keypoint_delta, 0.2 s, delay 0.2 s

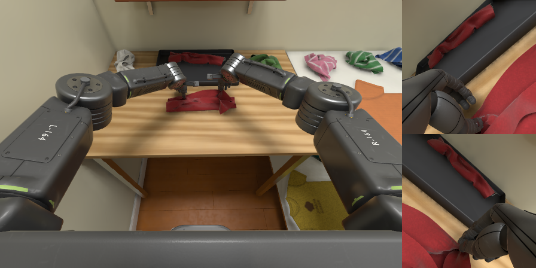R 87 528 577, -5 100 0, -1 0 100, 0, tips 13 38 104, 18 42 106, 4 40 106, -10 38 102, -23 40 92. L -75 557 574, 5 100 0, 1 0 -100, 21, tips 12 -22 104, 18 -56 105, 3 -57 105, -11 -57 102, -23 -58 92. Base. Head 0 57. Camera 1436, 0 84 54, 100 0 0

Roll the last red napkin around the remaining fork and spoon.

R500497499t503529484i497483492m500490494r500500500l500500500 L500500501500500482500500520t500510500i500491500m500491500r500491500l500491500
